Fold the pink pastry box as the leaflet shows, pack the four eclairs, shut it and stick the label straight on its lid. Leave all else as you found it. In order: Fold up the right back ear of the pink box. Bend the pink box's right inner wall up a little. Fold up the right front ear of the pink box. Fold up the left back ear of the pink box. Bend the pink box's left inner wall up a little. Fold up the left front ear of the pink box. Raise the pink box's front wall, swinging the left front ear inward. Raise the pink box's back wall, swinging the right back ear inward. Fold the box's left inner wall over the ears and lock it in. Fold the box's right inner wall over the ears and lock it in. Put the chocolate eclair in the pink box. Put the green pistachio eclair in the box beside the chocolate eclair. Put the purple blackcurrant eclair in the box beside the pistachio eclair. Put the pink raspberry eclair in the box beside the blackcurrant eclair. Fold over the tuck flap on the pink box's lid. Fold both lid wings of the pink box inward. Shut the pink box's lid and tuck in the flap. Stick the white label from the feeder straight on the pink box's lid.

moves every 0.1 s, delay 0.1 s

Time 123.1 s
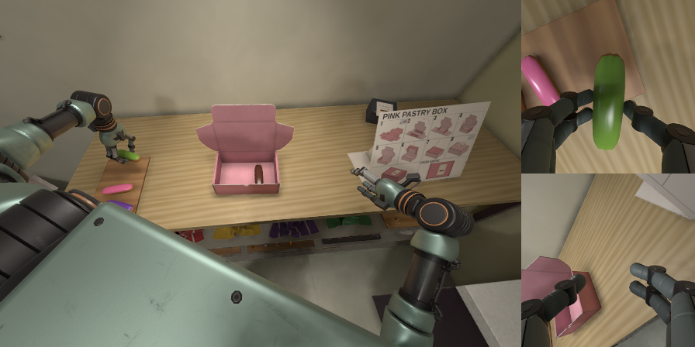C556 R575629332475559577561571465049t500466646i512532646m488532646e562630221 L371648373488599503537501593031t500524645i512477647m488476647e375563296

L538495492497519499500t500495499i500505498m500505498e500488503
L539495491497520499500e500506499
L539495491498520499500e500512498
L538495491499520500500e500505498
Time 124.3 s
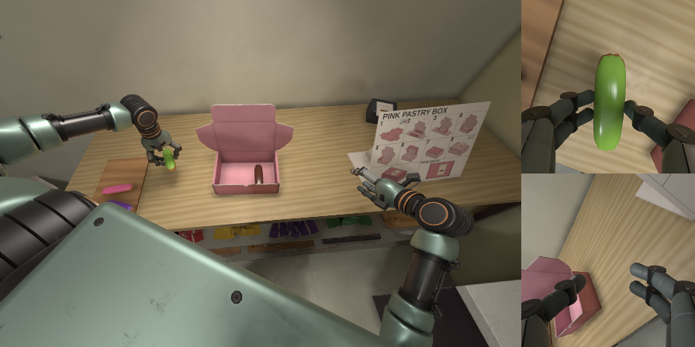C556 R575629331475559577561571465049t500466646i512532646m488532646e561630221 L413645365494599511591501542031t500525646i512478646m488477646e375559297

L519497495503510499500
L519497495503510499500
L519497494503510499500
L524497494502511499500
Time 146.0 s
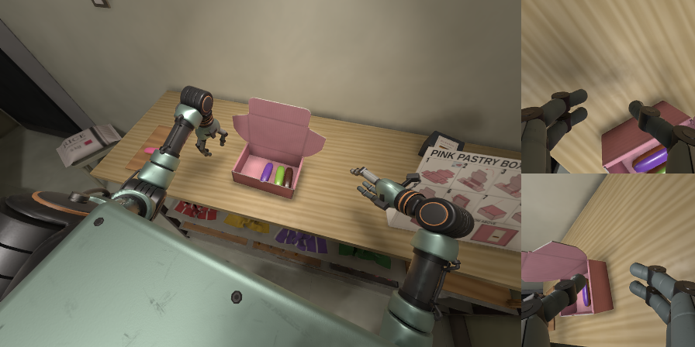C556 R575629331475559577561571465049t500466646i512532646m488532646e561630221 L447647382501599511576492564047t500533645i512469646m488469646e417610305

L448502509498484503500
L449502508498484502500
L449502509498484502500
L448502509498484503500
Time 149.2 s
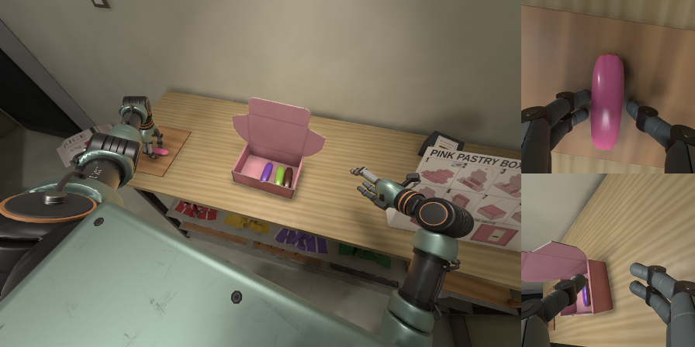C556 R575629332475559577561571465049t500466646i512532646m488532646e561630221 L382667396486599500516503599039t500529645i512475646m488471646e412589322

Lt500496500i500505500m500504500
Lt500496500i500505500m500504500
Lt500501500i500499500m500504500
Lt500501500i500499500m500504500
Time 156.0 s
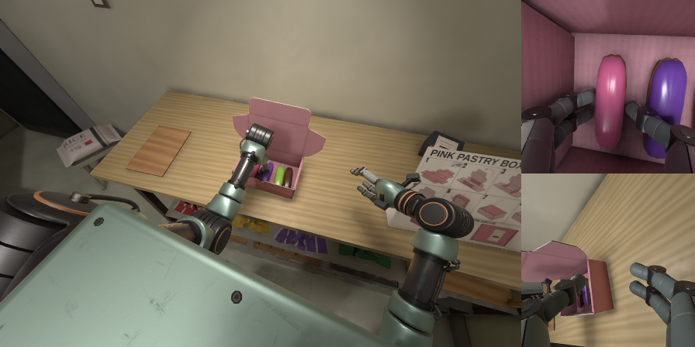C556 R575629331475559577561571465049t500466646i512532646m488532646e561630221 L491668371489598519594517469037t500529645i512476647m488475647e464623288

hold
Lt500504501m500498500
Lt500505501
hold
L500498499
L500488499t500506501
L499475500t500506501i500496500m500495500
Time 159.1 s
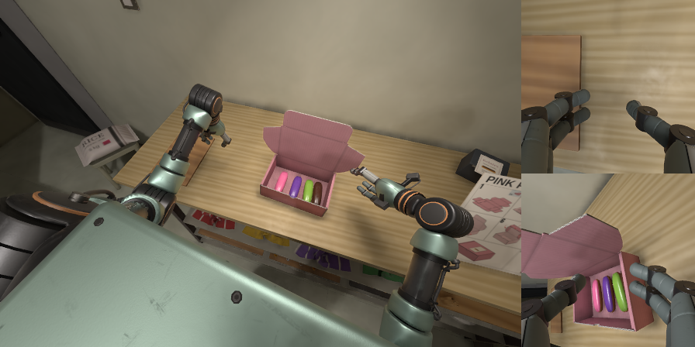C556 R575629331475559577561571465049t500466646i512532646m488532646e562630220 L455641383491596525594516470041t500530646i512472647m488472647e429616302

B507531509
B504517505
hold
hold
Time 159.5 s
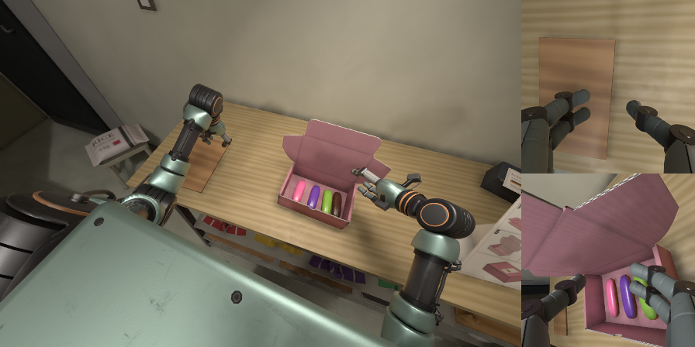C556 R575629331475559577561571465049t500466646i512532646m488532646e563630220 L456641382491596525594516470041t500530646i512472647m488472647e430616302

hold
hold
hold
hold
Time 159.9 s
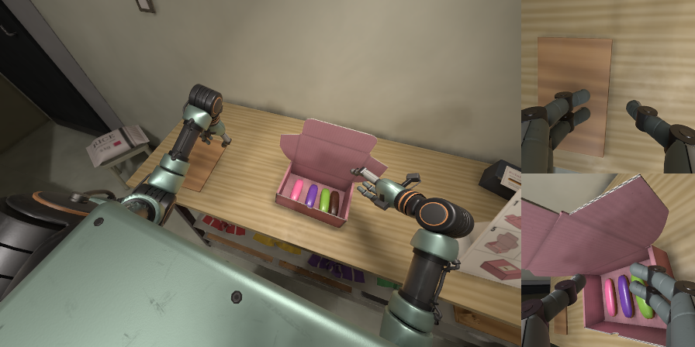C556 R575629331475559577561571465049t500466646i512532646m488532646e561630221 L455641383491596525594517470041t500530646i512472647m488472647e428616303

hold
hold
hold
hold
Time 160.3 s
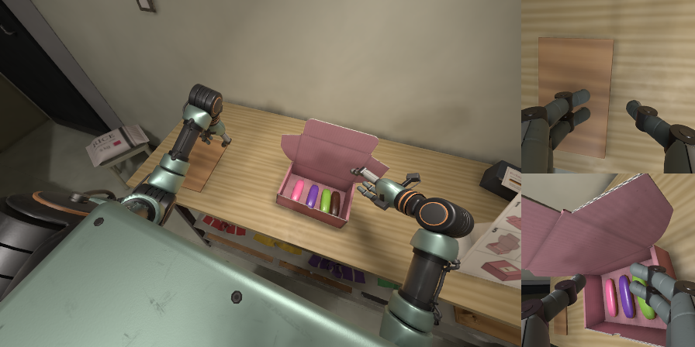C556 R575629331475559577561571465049t500466646i512532646m488532646e561630221 L455641383491596525594517470041t500530646i512472647m488472647e428616303

R503494480500492502500t500501500 L500499499498522506500t500498500i500501500m500501500
R508490463500485504500t500505499i500497500m500497500 L500499499496544511500t500495499i500504499m500503499
R518487460500481505500t500504500 L501498498495554514500t500496500i500504500m500503500
R527486473500480505500t500504499i500497500m500497500 L503496497495551512500t500497499i500502499
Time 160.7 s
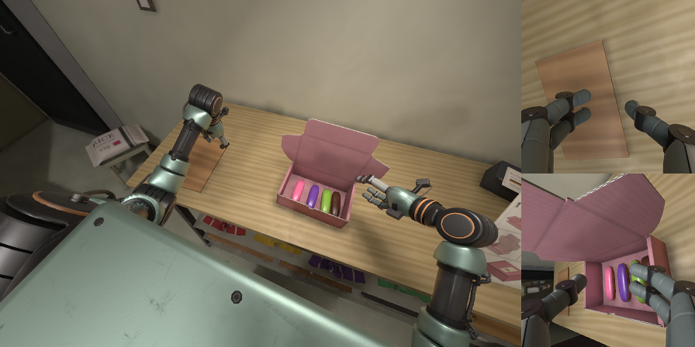C556 R577626320460558571563574475044t500469645i512531646m488531646e581626209 L455641383491596525566524429035t500526645i512474647m488474646e428616303

R536484492500480506500t500511498i500491499m500491499 L511491498495538503500t500495498i500504499m500504499
R540485509501481506500t500504500i500496500m500496500 L520486499493523493500t500499500i500501500m500501500
R538487521502483506500t500503501i500496501m500496501 L523483498492513488500t500497500i500503500m500502500
R533490526502484505500t500500501i500499500m500499500 L523483497493510487500t500501501i500501501
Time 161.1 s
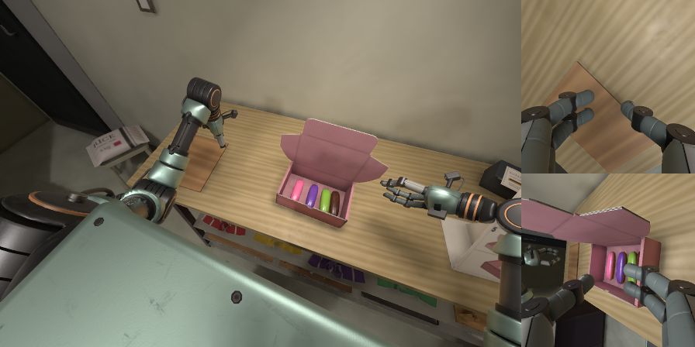C556 R593621322438553558561579493033t500475645i512526646m488525646e600615218 L462636382505598518533515407030t500523645i512476646m488476646e428613307

R528491526502485505500t500499500i500500501m500500501 L521484496494509488500t500498500i500502500m500502500
R523494522502487504500t500503499i500498499m500497499 L517486496495508490500t500501500i500500501m500501500
R522495521502489504500t500510497i500492498m500492498 L516487496496508491500
R517496517509487498500t500501500i500499500m500499500 L518486497496508490500i500499500
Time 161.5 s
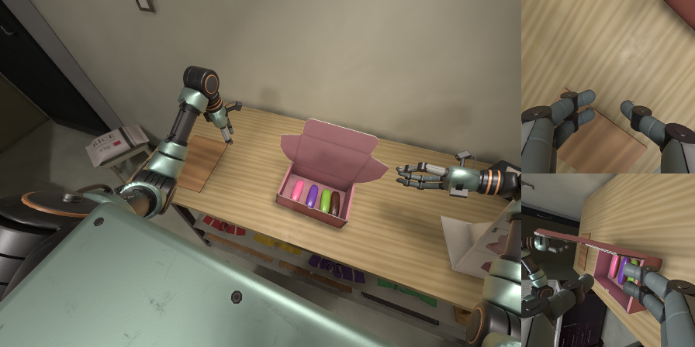C556 R603617332424546545555583508027t500478644i512523646m488522646e603606241 L471630381521597509522504403029t500523645i512477647m488477646e429610311

R507498508524481487500t500506499i500494499m500495499 L521485497495509487500
R502499501538477479500t500497502i500500501m500501501 L524482496495511485500
R499499498544475476500t500502500i500498500m500498500 L526480495495511485500
R500499498545474476500t500497501i500501501m500501501 L527480495496511484500
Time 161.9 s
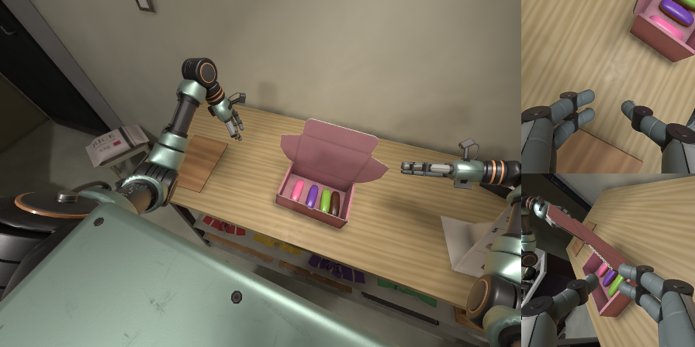C556 R605617334422545542562553558023t500480645i512520646m488520646e604602246 L481623379540592497508494400030t500524645i512477647m488477646e431607315

R500500498545474476500t500498501 L527481496496511484500
R500500499537479480500 L527482497496511483500
R499499499520489489500 L527482496497511483500
R499499499 L527482496497510483500
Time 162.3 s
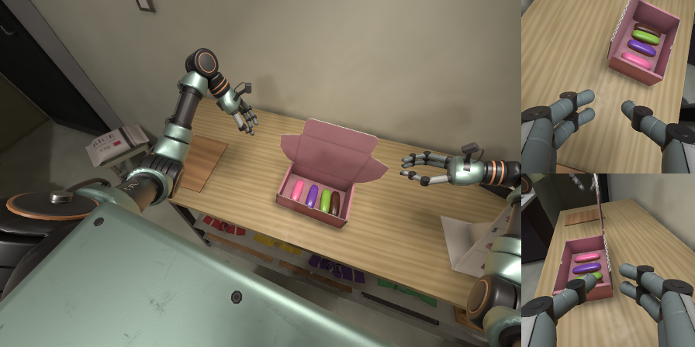C556 R605617334422545542548500588025t500478646i512521647m488521647e604602246 L493615377559579485489489401030t500524645i512477647m488477646e435604318

L526482495498509483500
L527481496498509482500
L527482495498509482500
L527482496499508483500
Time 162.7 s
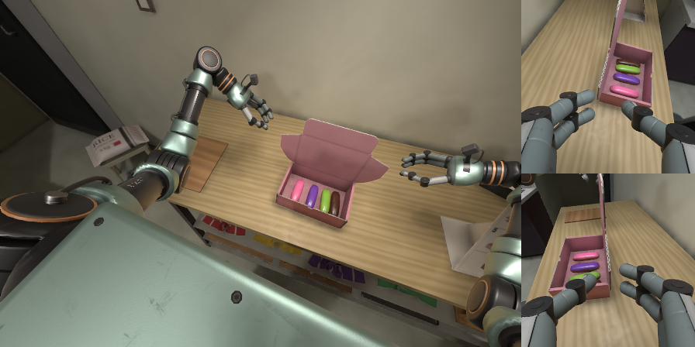C556 R605617334422545542548500588026t500478646i512521647m488521647e604602246 L505608376574562473473490404030t500524645i512477647m488477646e440602321

L527482496499508482500
L527482496499508481500
L527483495499507481500
L523485496499505485500
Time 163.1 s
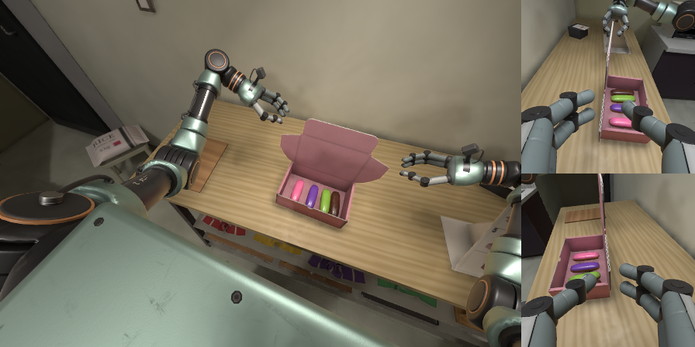C556 R605617334422545542548500588026t500478646i512521647m488521647e604602246 L517600374584540463461497408030t500524645i512477647m488477646e446600322

L512492497500502492500
L502497498
hold
hold
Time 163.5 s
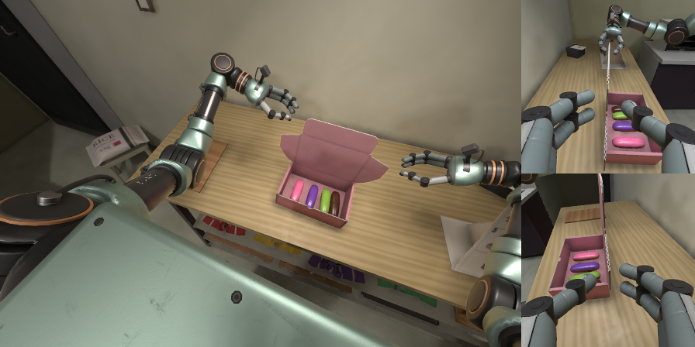C556 R605617334422545542548500588026t500478646i512521647m488521647e604602246 L520598374586534462459500409030t500524645i512477647m488477646e448600322

hold
hold
R499499499 L499500500
L498500500
hold
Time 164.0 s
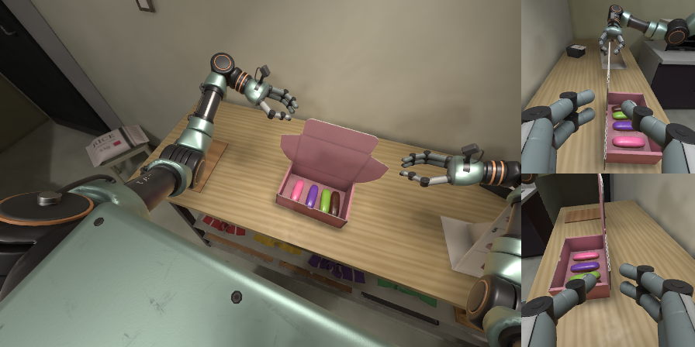C556 R605617334422545542548500588026t500478646i512521647m488521647e604602246 L520598374586534462459500409030t500524645i512477647m488477646e448600322

hold
hold
L512503491500501500500i500501500
L524507484t500496499i500504499m500503499
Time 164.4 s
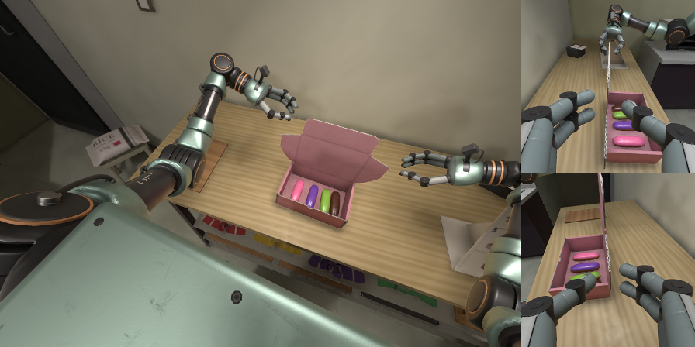C556 R605617334422545542548500588026t500478646i512521647m488521647e604602246 L521599373586534461459500409030t500524645i512477647m488477646e449601322

L527508482501501499500t500498500i500503500m500503500
L522507486503500498500t500497501i500505500m500504501
L516505490505500498500t500497501i500504500m500503501
L511504492505500498500t500496500i500505500m500504500
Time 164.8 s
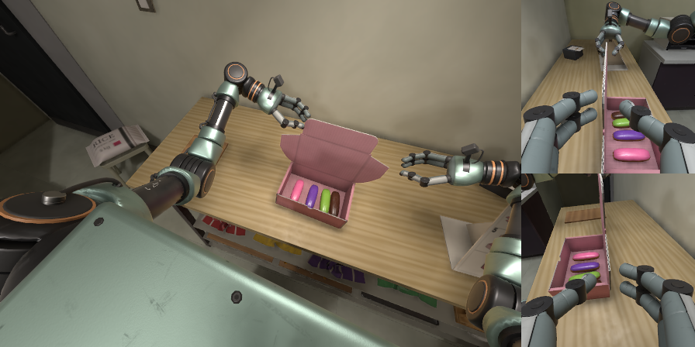C556 R605617334422545542548500588026t500478646i512521647m488521647e603602246 L531602367586534462458504409022t500521645i512482646m488481647e454605318

R498498499 L509503493507500497500t500495500i500505500m500506500
L508503492509500495500t500495500i500504500
L503502492513500493500t500496500i500505500m500505500
L498501492516500492500t500498499i500502499m500502499
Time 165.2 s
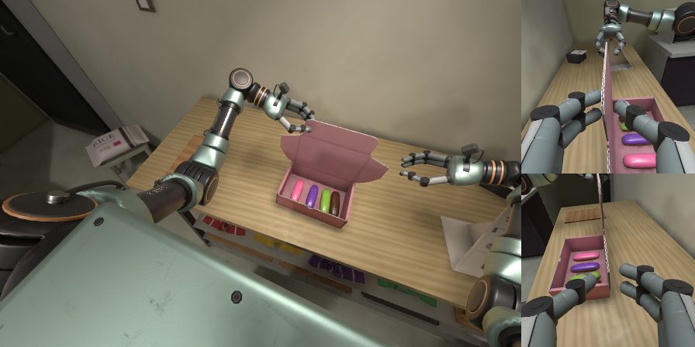C556 R605617334422545542548500588026t500478646i512521647m488521647e603602246 L535604365588533466459519411011t500515645i512486647m488486647e455609313

L496501492518500492500t500492497i500507498m500507498
L496501492519500491500t500487494i500510496m500510496
L495501492518500491500t500487495i500511496m500510496
L495502492518500492500t500492497i500509497m500506498
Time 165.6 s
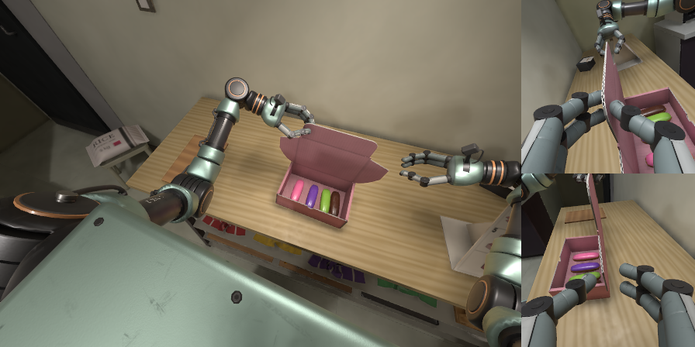C556 R605617334422545542548500588026t500478646i512521647m488521647e604602246 L533605362592530475463546419000t500509643i512489646m488495644e451615307

L495502492519500492500
L495504492518500492500t500494498i500510496m500501500
L496505491519500491500t500495498i500509497
L496506492519500492500t500496499i500508497m500499501
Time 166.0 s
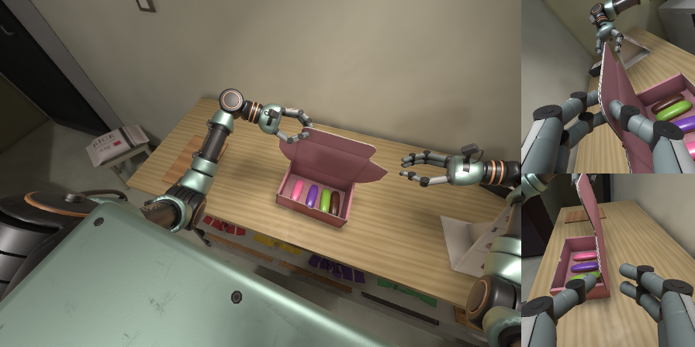C556 R605617334422545542548500588026t500478646i512521647m488521647e604602246 L532605360595525481469567432000t500509644i512487647m488496644e447618303

L496507493518500492500t500497499m500498501
L497509493518500492500t500498500i500509497
L497510493519500492500t500499500
L497510494519499493500
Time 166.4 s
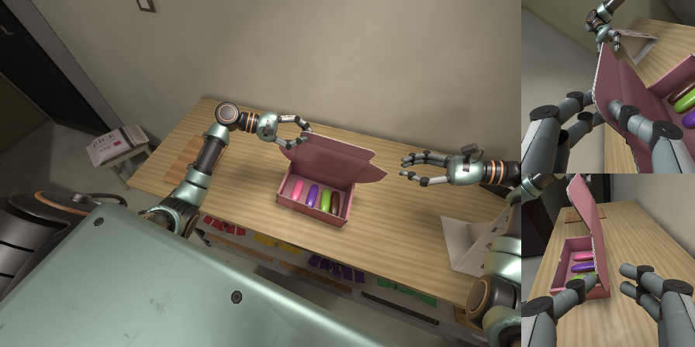C556 R605617334422545542548500588026t500478646i512521647m488521647e604602246 L531607357598516488480587455004t500509644i512482648m488494645e442623295

L498511494519498493500t500500499
L499512495519498493500i500513496m500499500
L499512495519498492500t500501500
L499512496519498493500t500499500i500517494m500501499
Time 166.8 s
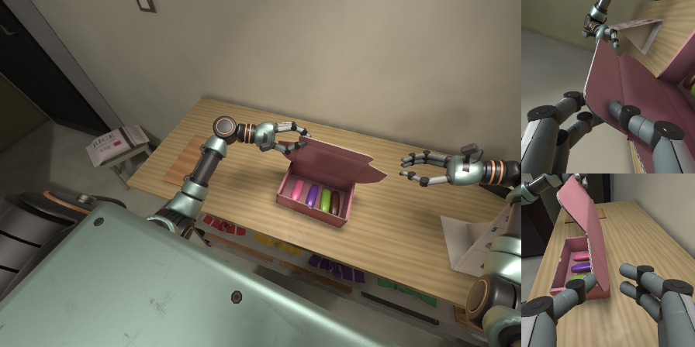C556 R605617334422545542548500588026t500478646i512521647m488521647e604602247 L530610355600507494492598480007t500510643i512479649m488493645e439626288

L499512497519498493500t500496499i500523491m500503498
L499512498519498493500i500524491m500504499
L499513498518498494500i500524491m500503499
L499513499519497494500t500497499i500522492m500503499
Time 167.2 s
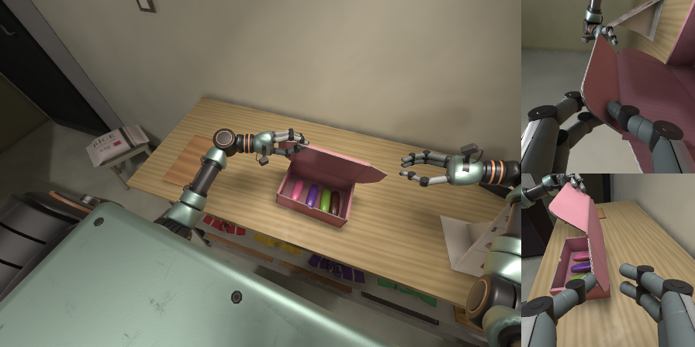C556 R605617334422545542548500588026t500478646i512521647m488521647e604602247 L529614353600498498503600507002t500508643i512483648m488495644e438627283

L499513499519497493500i500516494
L499513500519498494500t500499500i500513495
L500512501519498494500m500502499
L500512501519498494500t500500501
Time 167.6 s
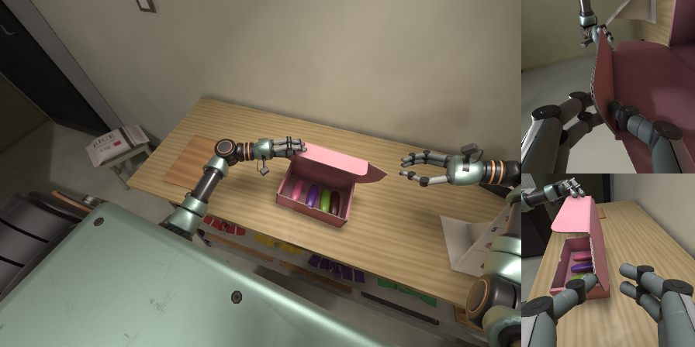C556 R605617334422545542548500588026t500478646i512521647m488521647e604602247 L529617353599488499511593534001t500508643i512487647m488494644e439628281

L500512501519497494500t500501500
L500511502518498495500t500501500i500509496m500502499
L500507501511499497500t500501500i500507497m500501500
L500504501504499499500t500499500i500504499m500500501
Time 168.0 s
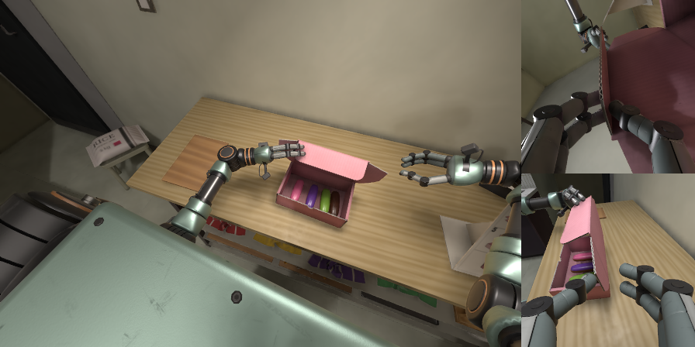C556 R605617334422545542548500588026t500478646i512521647m488521647e604602246 L530621354598481498517582555002t500509644i512489646m488493645e441628281

Lt500498499i500505499
Lm500501499
L499502500501500500500t500503502i500502500m500497501
L500505500507499498500
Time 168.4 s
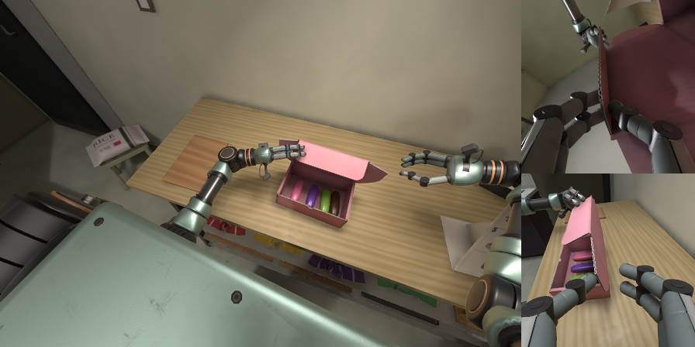C556 R605617334422545542548500588026t500478646i512521647m488521647e604602246 L530621354598481499517581557002t500508644i512487647m488491646e441628281

L501508502514498496500i500504499
L501511503518497495500m500499501
R499500500 L501510503517497495500t500502500m500498500
R494505500 L498505502505499499500i500506497m500498500
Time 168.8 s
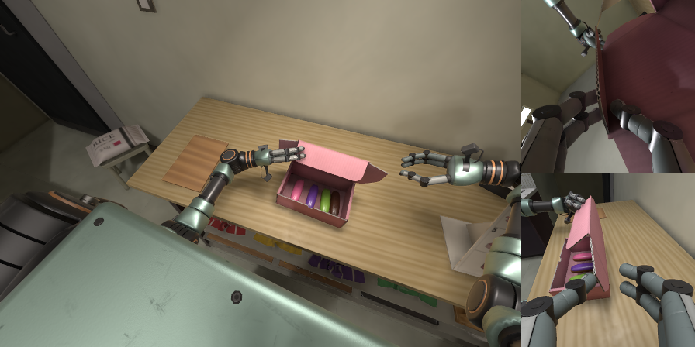C556 R605617334422545542548500588026t500478646i512521647m488521647e604602246 L530624355597474497519565574009t500512646i512485648m488488647e444627283

R488508501501500500500 L493499502491502504500t500503500i500505497m500497500
R489506500 L489496501484503506500m500498500
L488494501482503506500t500503500i500504497
L488494502482502505500m500499499
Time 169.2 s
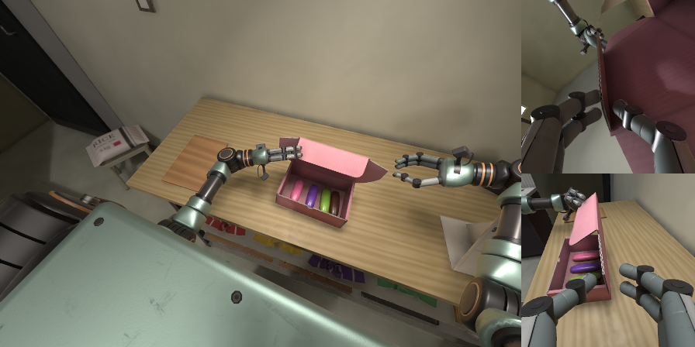C556 R602620335422545543548500588026t500478646i512521647m488521647e602604245 L527623355598480498517578561012t500515646i512485647m488485647e439627283

L489494503483502505500t500504500i500501498m500498500
L489494502482502505500t500503500m500498500
L488494502482502505500t500503500i500499499m500497500
L487494502483502505500t500502500
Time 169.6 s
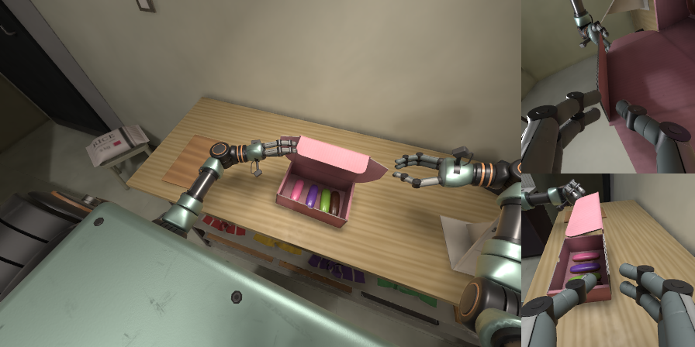C556 R602620335422545543548500588026t500478646i512521647m488521647e602604245 L522621357599487500512591539017t500518646i512485645m488483647e433627283

L486493503483502505500t500502500i500496501m500497500
L483493506484504505500
L479495509485506505500t500502500i500496501m500498500
L477496513485508505500
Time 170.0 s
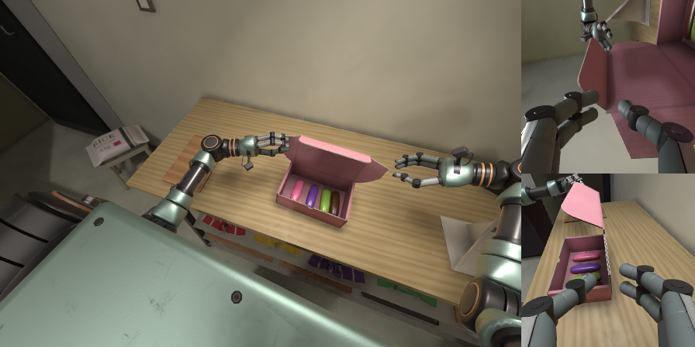C556 R602620335422545543548500588026t500478646i512521647m488521647e602604245 L515619359600495497506599516022t500520646i512481646m488481647e427624287

L475496514485509506500t500502500i500498501m500498500
L474496514486509506500m500499500
L475496513484508507500i500499500
L484497508470504507500
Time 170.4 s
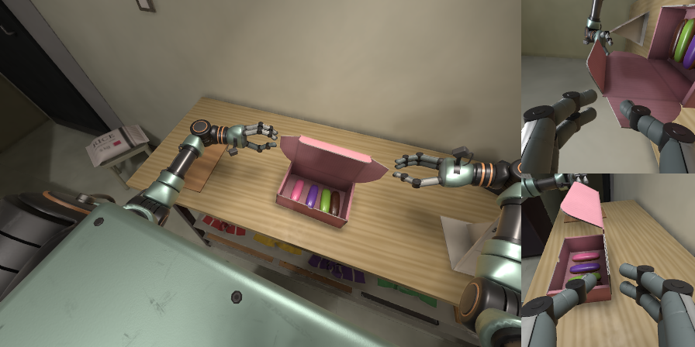C556 R602620334422545543548500588026t500478646i512521647m488521647e602604245 L505618365599502485497600493026t500522646i512479647m488479647e423618298

L494498502454501508500
L500499498446499509500
L501498498444499509500
L500499499444498509500
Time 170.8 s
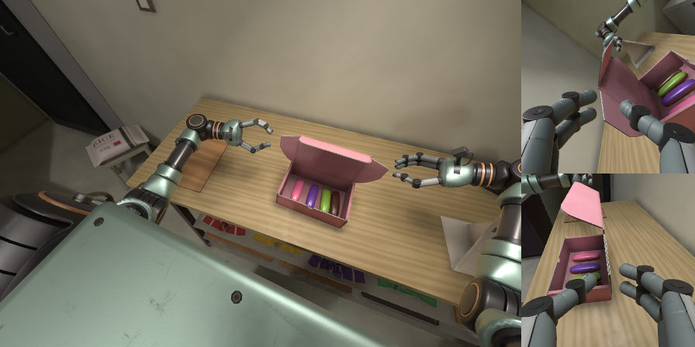C556 R602620334422545543548500588026t500478646i512521647m488521647e602604245 L503618366598502483486569429026t500522646i512479646m488479647e423617299

L500499500448499510500
L502500504465501512500
L505500509483503514500
L506501512493504515500
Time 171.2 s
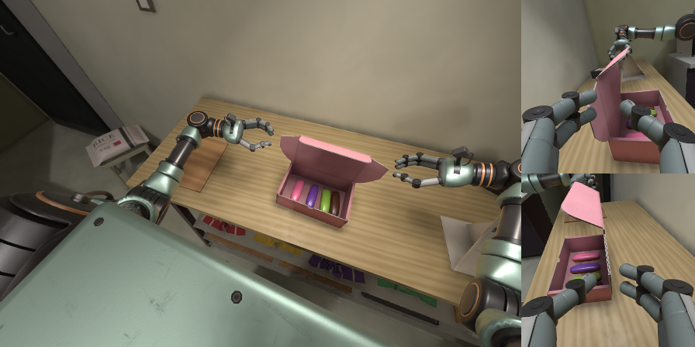C556 R602620334422545543548500588026t500478646i512521647m488521647e602604245 L504618367598507480479523405026t500522646i512479646m488479647e424616301

L507501513495505515500
L506501513495505515500
L507501512496504516500
L506501512496504516500
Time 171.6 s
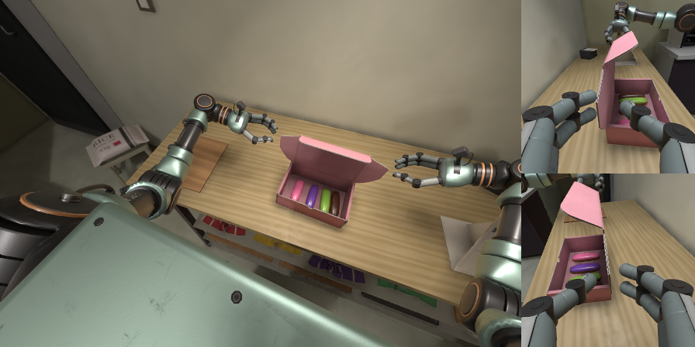C556 R602620334422545543548500588026t500478646i512521647m488521647e602604245 L507619373592526472469510405026t500522646i512479646m488479647e432611310

L506501511496503515500
L503500507498502510500
hold
hold
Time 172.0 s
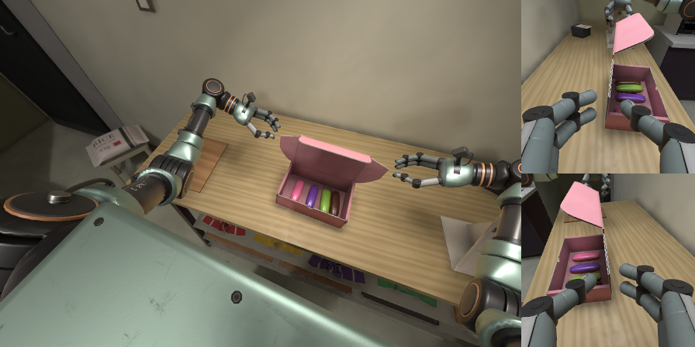C556 R602620334422545543548500588026t500478646i512521647m488521647e601605245 L509621377585541467464500407026t500522646i512479646m488479647e440605318

hold
hold
R494503504501497501500t500501500 L507502497500502500500t500499500m500501500
R489507508501495503500t500505498i500497499m500497499 L514505495500504500500t500495499i500503500m500504499
